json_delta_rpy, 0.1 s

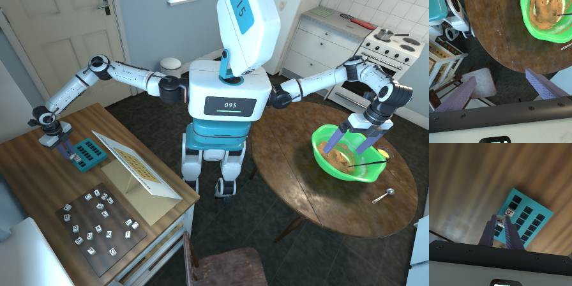R 117 -739 79, 1 1 -100, -93 37 0, 22. L 337 424 430, 0 0 -100, 0 100 0, 128. Base. Camera 805 -179 1003, -64 14 -75, 7 99 12

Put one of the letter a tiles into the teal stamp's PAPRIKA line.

{"right": {"position": {"x": -12.0, "y": -6.0, "z": -1.7}, "rotation": {"roll": 0.1, "pitch": -0.2, "yaw": -5.4}, "grip": 0.08}}
